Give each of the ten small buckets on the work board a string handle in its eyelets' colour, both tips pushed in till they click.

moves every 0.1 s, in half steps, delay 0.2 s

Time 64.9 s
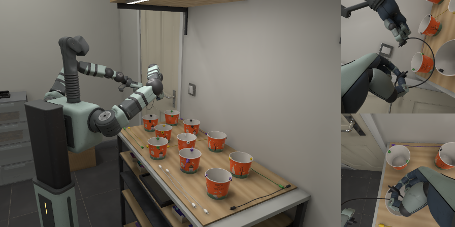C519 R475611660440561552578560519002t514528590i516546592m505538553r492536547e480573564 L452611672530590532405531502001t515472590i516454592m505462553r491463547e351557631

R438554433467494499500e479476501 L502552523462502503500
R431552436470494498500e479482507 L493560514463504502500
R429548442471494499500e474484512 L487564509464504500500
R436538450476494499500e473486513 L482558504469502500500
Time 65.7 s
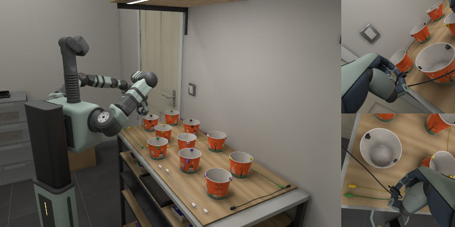C519 R452633634440578518579562497002t514528590i516546592m505538553r492536547e473564563 L452632679527594482404526491001t515472590i516454592m505462553r491463547e358581644

R502498496500500500500 L500498496
hold
hold
Lt501484492i503516489
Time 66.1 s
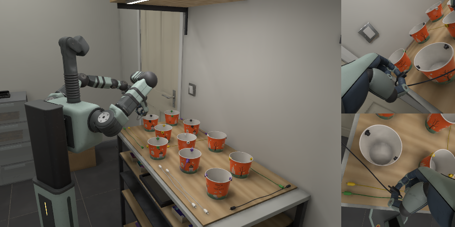C519 R451634633440578517579562497002t514528590i516546592m505538553r492536547e473564564 L452633678527594480404525491001t515472590i516454592m505462553r491463547e358582644

hold
hold
hold
hold
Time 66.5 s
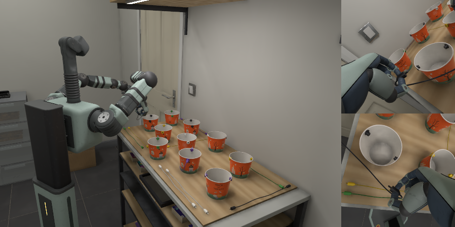C519 R450634634440578517579562497002t514528590i516546592m505538553r492536547e473564564 L452633678527594480404525491001t515472590i516454592m505462553r491463547e358582644

hold
hold
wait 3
R508518497503504499500 L508520497503496499500
R521538499507510499500 L521540497504492500500
